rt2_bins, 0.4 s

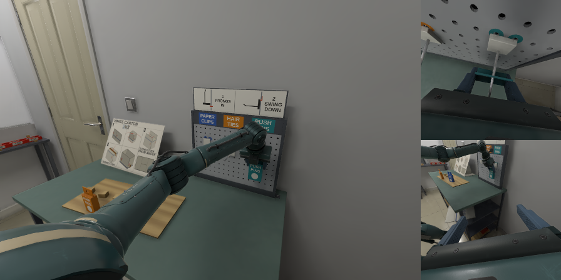R 388 -293 250, 44 85 -28, 89 -38 26, 110. L 710 310 179, 53 13 -84, 25 -97 0, 56. Base. Head 39 21. Camera 101 59 530, 72 59 -36, 64 -77 0

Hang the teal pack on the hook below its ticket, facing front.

0 128 128 128 128 128 128 0 128 128 128 127 129 127 89 128 128 128 128 128
